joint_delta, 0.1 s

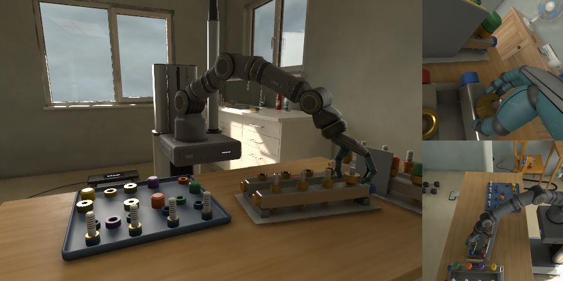R joints -19 54 3 62 6 30 -15, 635 243 80, -1 -2 -100, 87 50 -2, 41, tips 12 12 104, 20 65 105, 5 66 105. Torso joints 573. Base. Camera 1050 -329 307, -90 39 -21, 39 92 0

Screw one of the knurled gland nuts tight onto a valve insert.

R627623708302514696116500t500501500i500500500m500500500 B500500500
